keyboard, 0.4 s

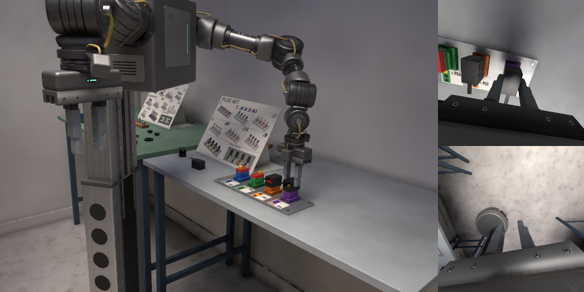R -211 161 590, 0 100 1, -65 0 -76, 28. L 250 426 1159, 0 100 1, 63 0 -78, 32. Base. Camera 503, 1 26 97, 100 -2 0

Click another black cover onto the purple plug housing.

L> f8 w1 x31
